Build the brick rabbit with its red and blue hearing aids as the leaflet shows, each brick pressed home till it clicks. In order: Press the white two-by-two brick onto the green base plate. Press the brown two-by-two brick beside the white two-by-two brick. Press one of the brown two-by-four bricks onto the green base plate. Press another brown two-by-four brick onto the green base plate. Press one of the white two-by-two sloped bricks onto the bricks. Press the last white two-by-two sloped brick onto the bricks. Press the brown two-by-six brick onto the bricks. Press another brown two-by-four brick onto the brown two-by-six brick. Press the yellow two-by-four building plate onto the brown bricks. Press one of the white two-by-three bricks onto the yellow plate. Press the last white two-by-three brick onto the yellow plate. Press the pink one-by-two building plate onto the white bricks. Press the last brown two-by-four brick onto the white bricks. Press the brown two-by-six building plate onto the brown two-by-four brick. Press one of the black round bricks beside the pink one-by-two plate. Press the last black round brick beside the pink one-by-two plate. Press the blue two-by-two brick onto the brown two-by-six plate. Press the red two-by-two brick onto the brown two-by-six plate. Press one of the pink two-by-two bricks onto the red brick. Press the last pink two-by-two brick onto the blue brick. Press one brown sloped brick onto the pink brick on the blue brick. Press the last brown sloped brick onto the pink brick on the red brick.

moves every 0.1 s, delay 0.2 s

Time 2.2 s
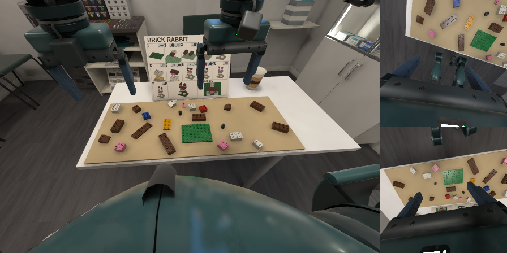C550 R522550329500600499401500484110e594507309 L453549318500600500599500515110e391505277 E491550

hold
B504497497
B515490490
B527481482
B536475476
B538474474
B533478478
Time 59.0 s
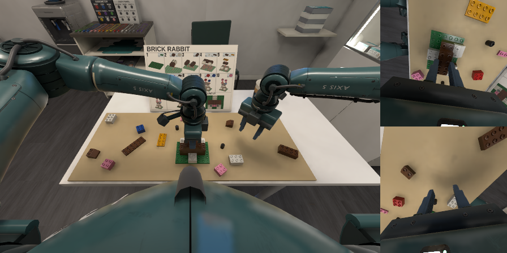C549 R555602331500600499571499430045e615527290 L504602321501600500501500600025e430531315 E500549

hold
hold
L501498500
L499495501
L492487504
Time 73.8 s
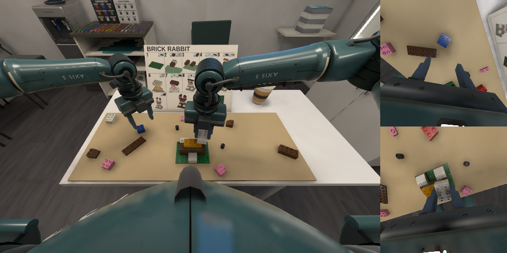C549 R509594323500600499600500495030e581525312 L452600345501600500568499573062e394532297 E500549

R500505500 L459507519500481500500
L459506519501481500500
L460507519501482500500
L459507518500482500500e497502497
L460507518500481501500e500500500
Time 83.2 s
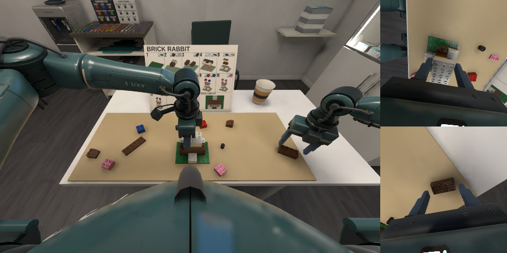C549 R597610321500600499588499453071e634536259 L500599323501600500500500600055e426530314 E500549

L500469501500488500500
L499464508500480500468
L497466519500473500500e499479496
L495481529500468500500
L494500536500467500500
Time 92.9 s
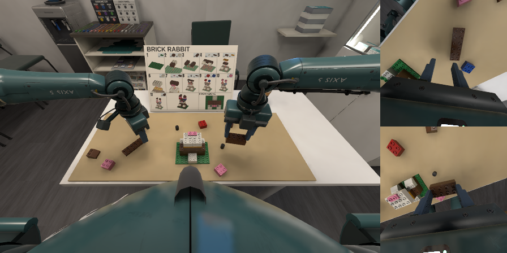C549 R534590320501600499599499485057e604523299 L453605329501600500432501573040e389531293 E500549

R445485500500491501500 L484512500500494501500
R450492500500492501500 L494509500
R458503500500493501500
R472512500500495500500
R487513500
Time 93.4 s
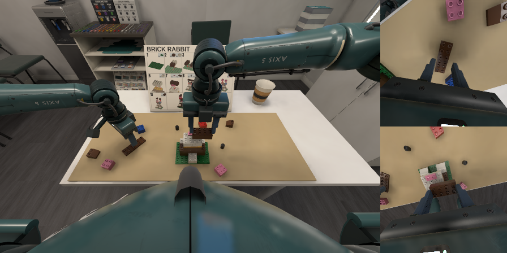C549 R506585320500600499600500500057e580520311 L445610329500600500424500565040e385534288 E500549

R497510500
hold
hold
hold
R499504502 L501506500
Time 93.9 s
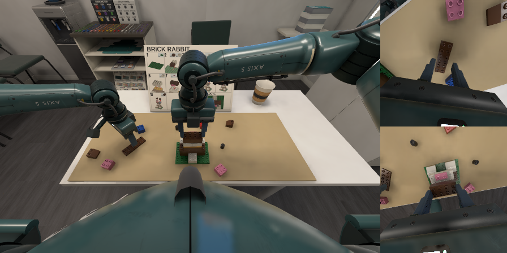C549 R503589320500600499600500502057e577522312 L445610329500600500424500565040e385534288 E500549

R498508504 L501512500
R501506503 L501516499
R503502501 L500514500
R503501501 L500511500
R501500502 L500507500
R499500501
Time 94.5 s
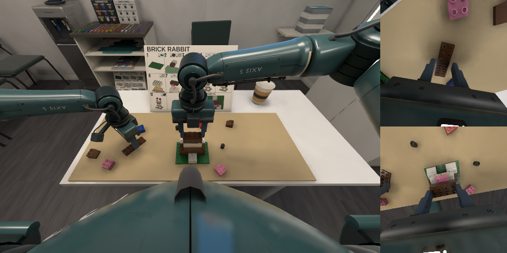C549 R503591321500600499600500502057e577523313 L445616329500600500424500565040e385536289 E500549

R497501500 L500501500500500500460
R497505499
R499510500500500501500
R499513500
R500515500
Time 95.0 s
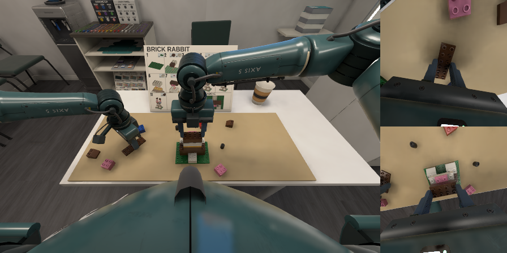C549 R503591322501600499600499501057e576523313 L445617329500600500424500565025e385537290 E500549

R499514499
R499512499
R499507499
R499503499
R499501499
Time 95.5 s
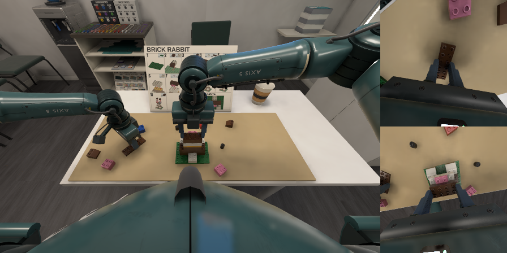C549 R503592322500600500600500501057e576524313 L445617329500600500424500565025e385537290 E500549

hold
hold
R499501499500500500510
R499501499500500500509
hold
R500501501
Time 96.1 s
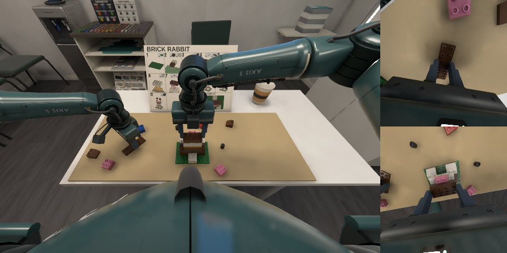C549 R503592321500600500600500501066e576524313 L445617329500600500424500565025e386537290 E500549

R500499501 L500497500
R500497500 L500491500
R502491500 L501480500500502500500e499490498
R506482501e507488496 L503467499500506500500e498483496
R517482503500500500464 L508458499500511500500
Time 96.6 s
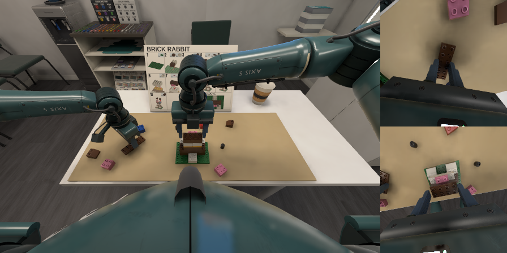C549 R503591321500600499600500501066e577523312 L445612329500600500425500566025e385534289 E500549

R532490506 L516455498500515500500
R544504508 L528460497499517500500
R548512509 L539467496500518500500
R548517509 L546477494500518500500
R548519509500501500500 L551485493500518500500e534488527
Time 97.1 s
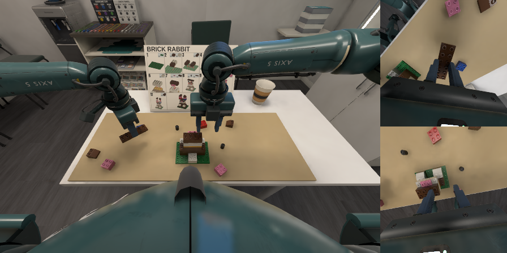C549 R520588325500600500600500501038e592522307 L456592327500600500445500583025e390526293 E500549

R547519509 L554489494500519500500e540489528
R548518509 L555491494500519499500e543491526
R545517509 L555492493500519499500
R540516508 L555491493500518499500
R532512506 L551494494500517500500
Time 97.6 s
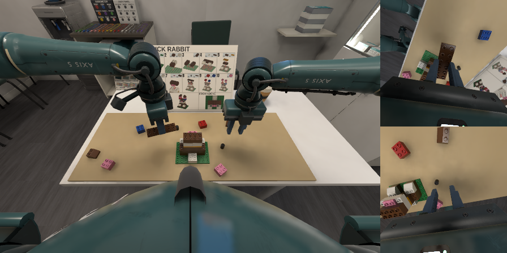C549 R545598329500600499600500500030e611528295 L484586324500600500476500597025e411521307 E500549

R522508504 L545499494500515500500
R511504502 L532505496500511499500
R504501501 L516508498500505499500
L505508500
L501504500500500500500
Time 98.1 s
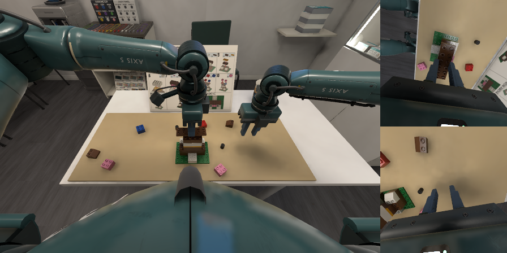C549 R555602331500600499600500500030e616531290 L504586321501600500499500600025e429521313 E500549

L500501500
hold
hold
L498505500
L497509499
L500508499
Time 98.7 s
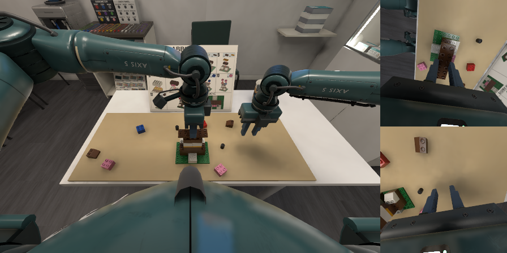C549 R555602331500600500600500500030e616531290 L504587321501600500499500600025e429522313 E500549

L503503500
L503502501
L501501502
L499501501
L497502500
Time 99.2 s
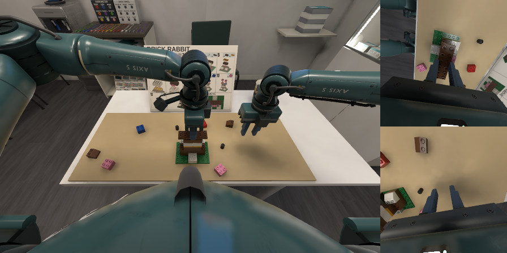C549 R555602331500600500600500500030e616531290 L504589321500600499499501600025e430523314 E500549

L497506499
L498511500
L498515500
L499518500
hold
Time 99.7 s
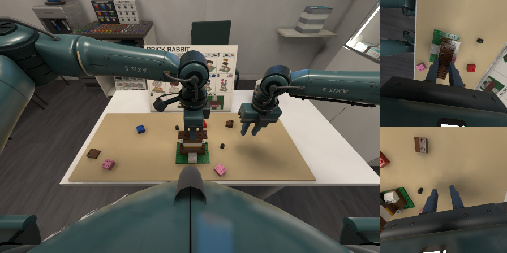C549 R555602331500600500600500500030e616531290 L504590321502600500499500600025e429524314 E500549

R500501501499500500500
L498509500
L498504500
L498503500
hold
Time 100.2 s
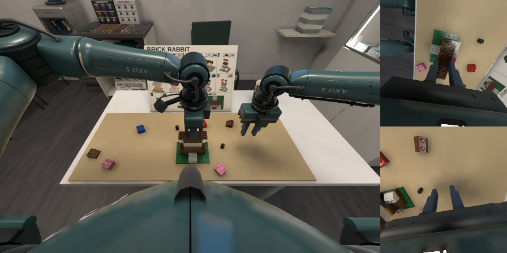C549 R555602331500600499600500500030e616531290 L504590321501600500499500600025e429524314 E500549

hold
hold
L499503500500500501510
L499503500500500501509
hold
hold
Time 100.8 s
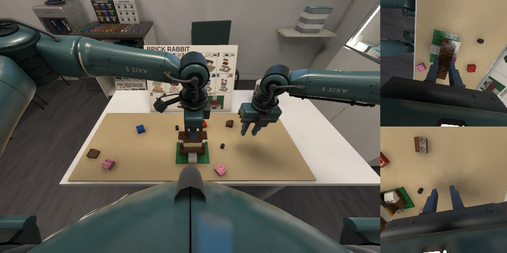C549 R555602331500600499600500500030e616531290 L504590321501600500499500600032e429524314 E500549

L499503498
L499501498
L498498499
L497489503500499500500
L496480509500497500496
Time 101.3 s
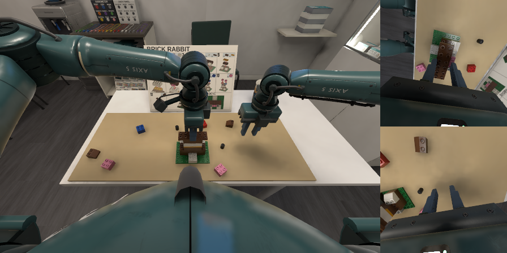C549 R555602331500600499600500500030e616531290 L504589321501600500499500600034e429524313 E500549

L491484518500491500500e495491497
L486494527500485500500e492495497
L484504531499482500500
L484511531500482500500
L484515530500482500500
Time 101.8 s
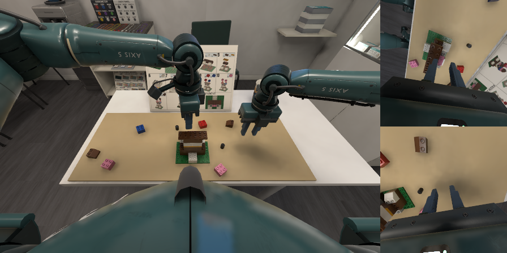C549 R555602331500600499600500500030e616531290 L499584331501600499480501598030e426521312 E500549

L484516530500482500500
L486519528500482500500
L487523526501482500500
L489527522501482500500
L491530517500482500500
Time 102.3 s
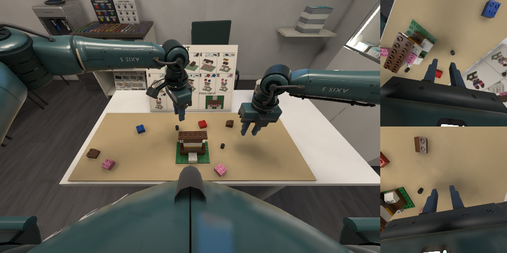C549 R555602331500600499600500500030e616531290 L491594347501600499449501586030e424527313 E500549

L495530511500485500500
L498528506501488500500
L499521502501493500500
L499513501
L500505501
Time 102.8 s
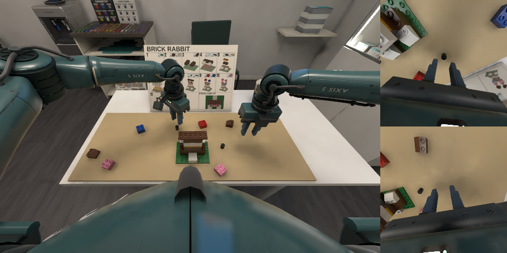C549 R555602331500600499600500500030e616531290 L488608352501600500430501571030e425534314 E500549

hold
L500500500
hold
L500501500
L501505499
L501510498
L500512499
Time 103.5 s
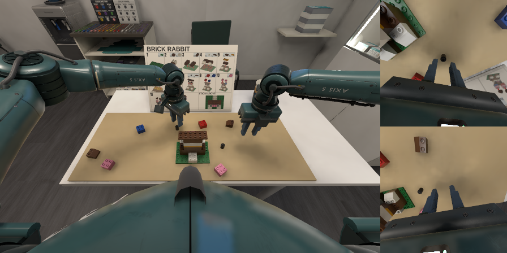C549 R555602331500600499600500500030e616531290 L488610352501600500429501571030e426536314 E500549

L500511500
L500508500
L500505500
hold
L500501500
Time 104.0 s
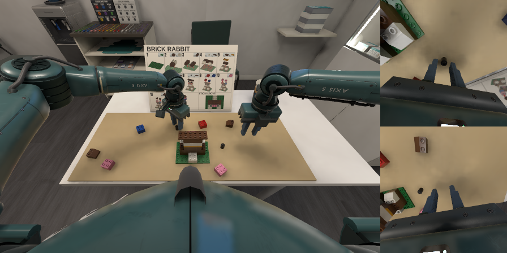C549 R555602331500600499600500500030e616531290 L488615352501600500430501571030e426538314 E500549

L500500500500500500470
hold
L500500500
hold
hold
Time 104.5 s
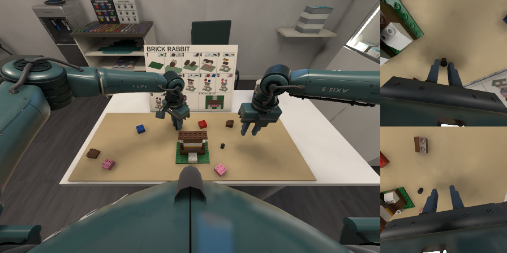C549 R555602331500600499600500500030e616531290 L488615352501600500429501571015e426538314 E500549

hold
R493502500e495497505 L500498500
R485504498 L500495499
R472508496 L501485498500498500500
R462511494 L502475495500495500500
R458513494 L504468490499486500500e498479499
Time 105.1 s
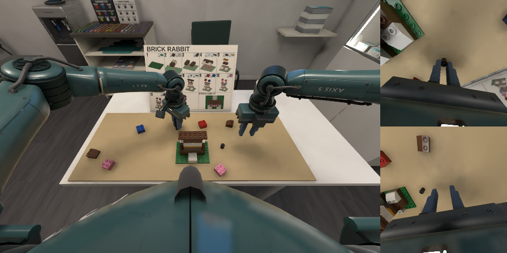C549 R551603331500600499600500500030e612530294 L488614352501600500429501571014e426537314 E500549

R462513495 L506467484499477500500
R476512497 L508470477500472500500
R490510499 L510473473500472500500
L512474471499472500500
R500502500 L512476471499472500500
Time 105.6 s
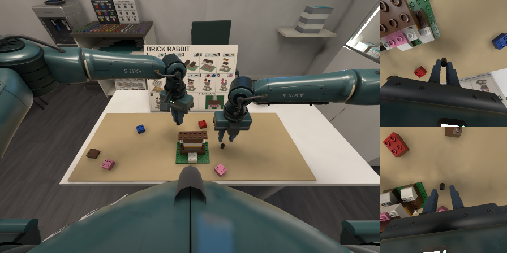C549 R534609328500600499600500500030e601534303 L491598343501600500409501542014e424526312 E500549

L511481473499475500500
L509488477500479500500
L506498485500488500500
L502505494
L500506499499499500500
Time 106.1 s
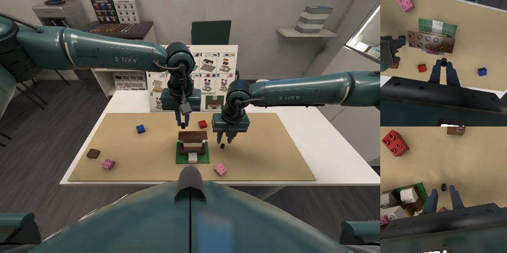C549 R534610328500600499600500500030e601534303 L497588330501600500400501500014e424520311 E500549

L500503500
hold
hold
R500505500 L501505499
R500509500 L503509497
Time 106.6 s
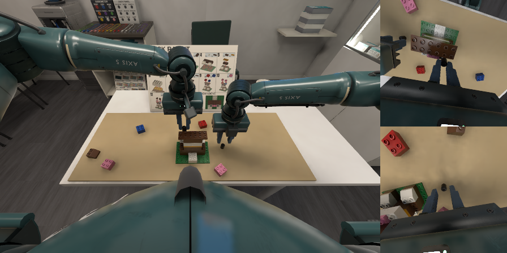C549 R534610328500600499600500500030e601534303 L497590329501600499400501499014e424520312 E500549

R500512500500501500500 L504507497
R500511500 L505502499
R500508500 L503502499
R500505500500500500470 L501501498
L499501498
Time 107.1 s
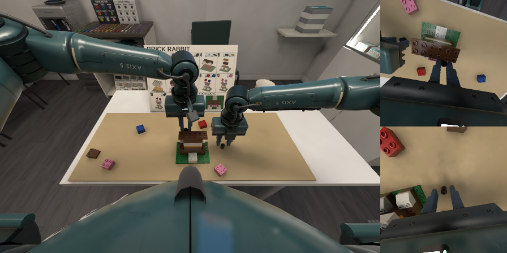C549 R534615328500600499600500499030e601536304 L498592328500600499400500499014e426521312 E500549

L497502499
L497504501500500500500
L499506501
L500507501
hold
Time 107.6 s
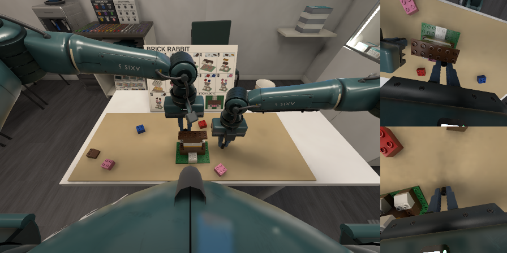C549 R534616328500600499600500500014e601537304 L498593328501600499400501499014e425522312 E500549

L499506500
L499505500
L499504500
L499503500
hold
hold
L499503500500500500510
L499503500500500500509
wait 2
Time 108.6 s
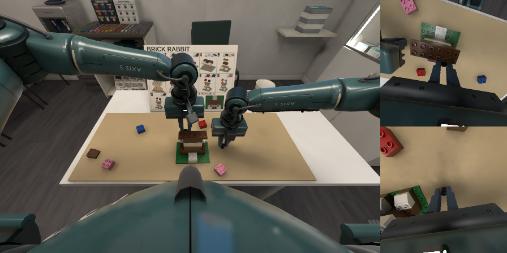C549 R534616328500600499600500500014e601537304 L498594328501600499400501499021e425522312 E500549

R500497500 L501499500
R500491500 L501497500
R499481500e501486499 L500488501500501500500
R497468500 L497477502500504500500
R492459500500499500500 L490472504500508500523
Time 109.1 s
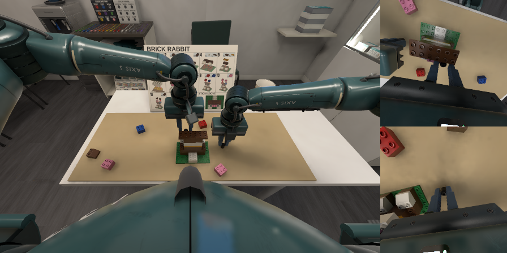C549 R534613328500600499600500499014e601534303 L498593328501600499400501499023e425521312 E500549

R486455500 L481475508500514500500
R478455501 L473486511500518500500
R471457502 L469499513500519500500
R465465503500499500500 L468511513500519500500
R460475503 L468517513500519501500
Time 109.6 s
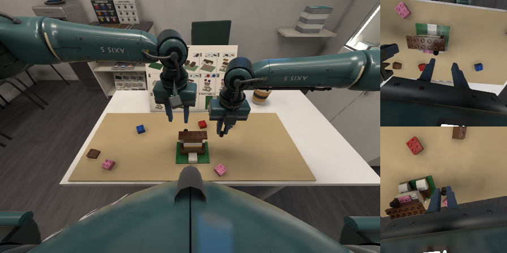C549 R526591329500600499600500500014e595524305 L489582332501600500402501521046e416519309 E500549

R465493502 L469519513500519500500e480509492
R477514502 L470519513500519500500
R490523501500500500500e488509506 L470519513500519500500
R497519501e495506503 L470519513500519500500
R499510501e499503501 L470519512501519500500
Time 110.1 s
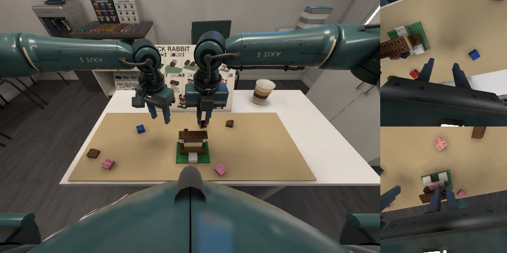C549 R510587330500600499600500501014e582522311 L473591339501600499415501553046e405524304 E500549

R500504500 L470519512501520500500
L470519512500520500500
L470519513500519500500
L471519512500518501500
L474518511500517501500
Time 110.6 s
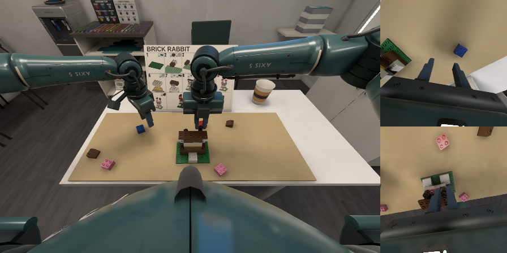C549 R510591330500600499600500501014e582523311 L457601345501600500439501579046e397530300 E500549

L481516508500512500500
L490513504500506500500
L496508502
L499504501
L500501500
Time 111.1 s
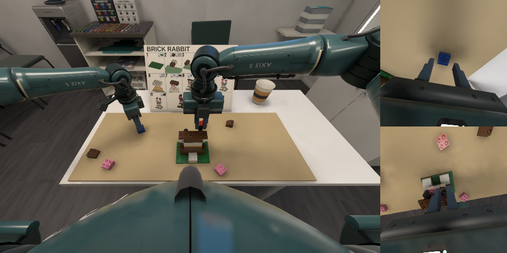C549 R510591330500600499600500501014e582523311 L447609350501600499457501590046e395534299 E500549

hold
hold
R499505498 L501505499
R499509497 L501511498
R497508498 L501515499
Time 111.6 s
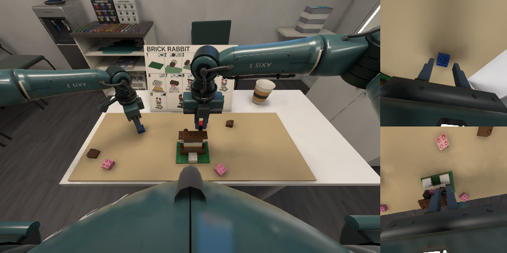C549 R510591329500600499600500501014e582524311 L447610350500600500457500590046e395535299 E500549

R496502499 L500513500
R496502498 L500510500
R499501498 L500506500501500500460
R501501499 L500503500501500500460
R503502500 L500501500500500500460
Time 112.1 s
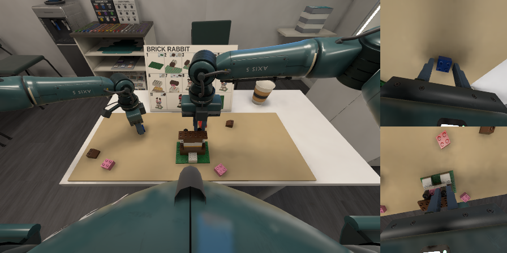C549 R509593329501600499600499501014e581524312 L447616349500600500457500590041e396537299 E500549

R502504500
R501506500
R500506500
R500505500
hold
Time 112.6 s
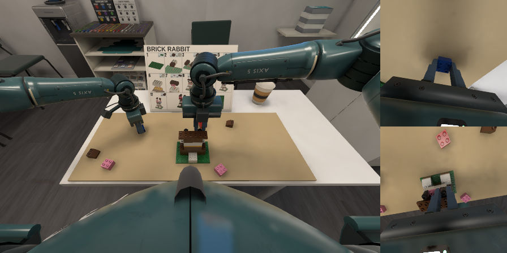C549 R509594329500600499600500501014e582525312 L447616349500600500457500590030e396538299 E500549

hold
R500504500
R500503500
hold
R500502500
hold
hold
R500502500500500500510
R500502500500500500509
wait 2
